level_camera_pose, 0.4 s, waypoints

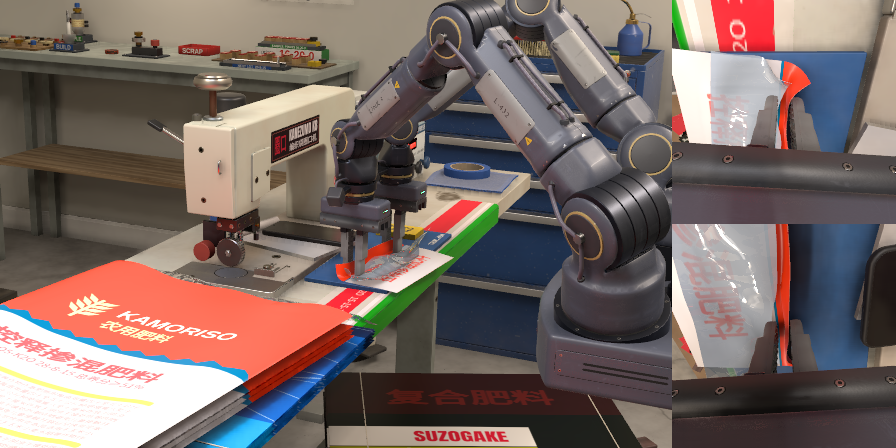R 114 564 1841, 0 100 0, -88 0 47, 12. L 42 564 1708, 0 100 0, -88 0 47, 12. Base. Camera 586, 1 28 96, 100 -2 0
R529641710500600500412500547012 L511641677500600500412500547012 B500500500

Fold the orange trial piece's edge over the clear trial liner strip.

R527641711500600500412500547028 L509641678500600500412500547028
